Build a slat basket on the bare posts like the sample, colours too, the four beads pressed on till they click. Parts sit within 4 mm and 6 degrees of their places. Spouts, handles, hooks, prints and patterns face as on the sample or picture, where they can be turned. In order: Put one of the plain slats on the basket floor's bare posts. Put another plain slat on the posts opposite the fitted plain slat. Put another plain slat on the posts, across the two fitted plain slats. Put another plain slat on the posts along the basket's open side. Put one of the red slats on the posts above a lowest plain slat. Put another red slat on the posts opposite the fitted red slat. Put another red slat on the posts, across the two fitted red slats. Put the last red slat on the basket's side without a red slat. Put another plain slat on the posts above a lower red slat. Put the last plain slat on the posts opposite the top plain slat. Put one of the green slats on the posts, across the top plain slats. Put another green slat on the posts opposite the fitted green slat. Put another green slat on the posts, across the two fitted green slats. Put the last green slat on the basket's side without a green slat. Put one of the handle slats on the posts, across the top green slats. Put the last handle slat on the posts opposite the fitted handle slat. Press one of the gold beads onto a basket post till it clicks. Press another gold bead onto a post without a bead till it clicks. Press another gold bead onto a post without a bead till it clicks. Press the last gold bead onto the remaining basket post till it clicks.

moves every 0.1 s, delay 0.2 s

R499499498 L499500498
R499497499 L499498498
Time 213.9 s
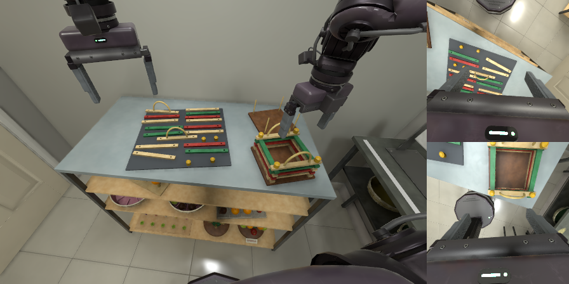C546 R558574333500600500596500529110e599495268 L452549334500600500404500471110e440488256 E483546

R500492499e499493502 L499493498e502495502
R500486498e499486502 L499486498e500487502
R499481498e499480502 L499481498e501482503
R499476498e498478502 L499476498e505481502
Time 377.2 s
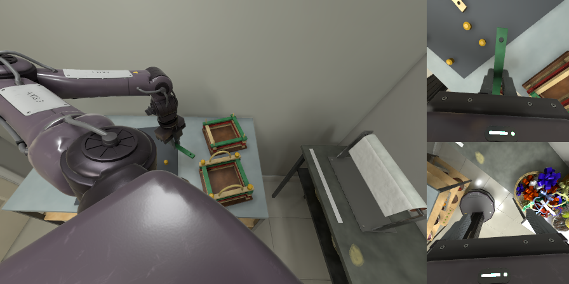C552 R618571219500600500564500423110e575493156 L464642360500600500564500577015e409545324 E550552

L531499527501519500500
L531499526501519500500
L530500526501519500500
L531500527501518500500
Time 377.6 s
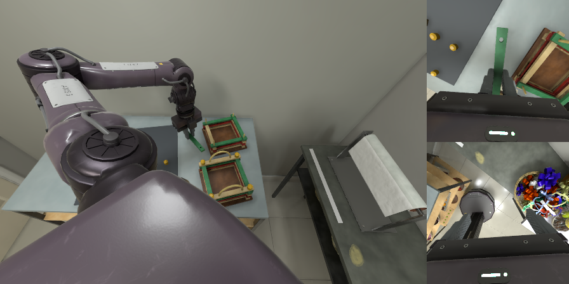C552 R618571218500600500564500423110e575493156 L478642373500600500583500555015e421550336 E550552

L530500526500515500500e535507521
L528502524500512500500e535504518
L519506516501507500500
L508509506501503500500
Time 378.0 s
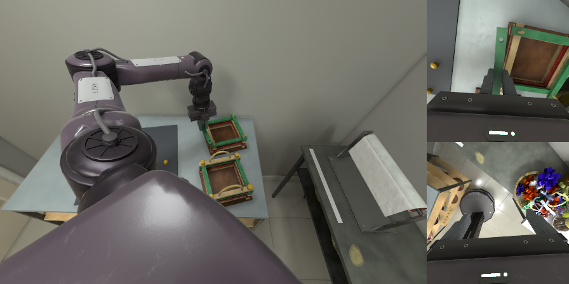C552 R618572218500600500564500423110e575493155 L491643385500600500595500532015e436554345 E550552

L501505501
hold
hold
hold
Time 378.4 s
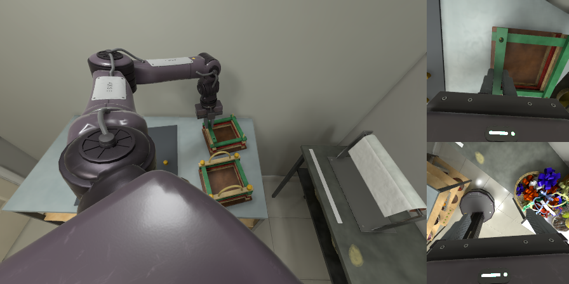C552 R618572218500600500564500423110e575494155 L495646388500600500596500528015e438555346 E550552

L500502499
L499504498499500499500
L499505498
L499507499
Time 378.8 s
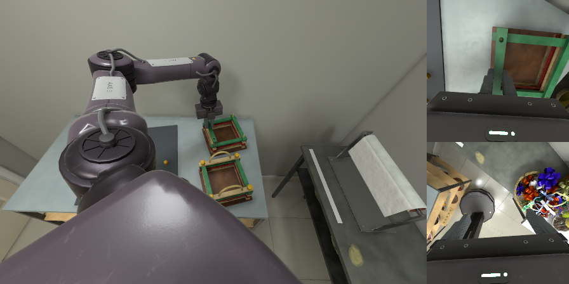C552 R618572218500600500564500423110e575493155 L495647388500600500596500528015e438555346 E550552

L499514499
L500519499
L500515499
L500507499501500500510
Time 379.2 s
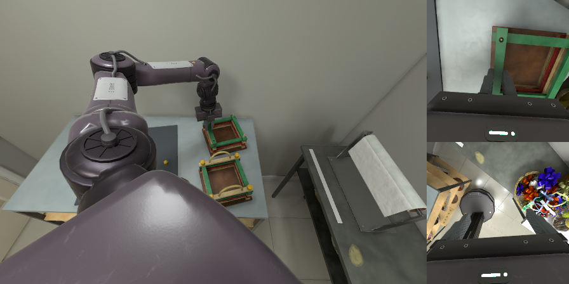C552 R618572218500600500564500423110e575494155 L494652388501600499596500528015e440557347 E550552

hold
L500500498
hold
L500499499
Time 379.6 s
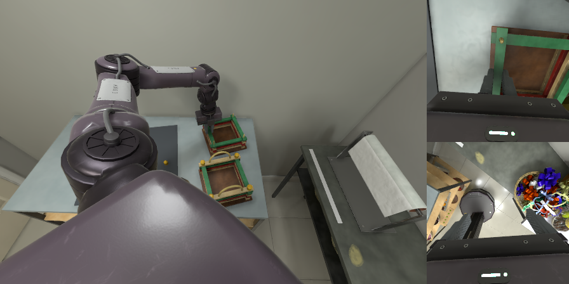C552 R618572218500600500564500423110e575494155 L494656388500600500596500528025e440558347 E550552

hold
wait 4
L500498499
hold
hold
